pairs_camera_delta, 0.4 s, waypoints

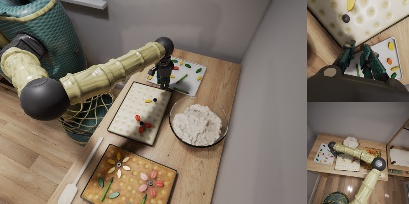R 52 -101 938, 4 56 83, -35 -77 54, 25. Camera 802, -4 -56 -83

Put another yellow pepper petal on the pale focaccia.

position x=+30 y=-45 z=+33 rotation rx=+1.2 ry=+14.2 rz=+20.6
